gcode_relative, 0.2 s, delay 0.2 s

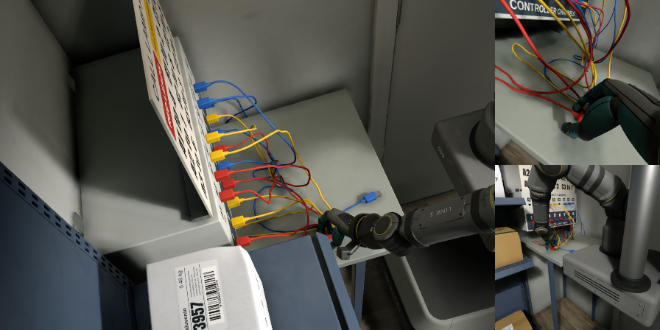R 475 58 853, 47 5 -88, 10 -99 0, 14, tips 13 21 104, 13 58 106, 5 36 62. Base. Camera 565 491 1883, 2 -54 -84, -96 22 -17

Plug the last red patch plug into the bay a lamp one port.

G91 G1 X-0.5 Y0.2 Z0.0 A0.0 B0.0 C0.0 S6.4
M100 (thumb) -0.1 3.6 0.0
M100 (index) 0.0 -4.3 0.0
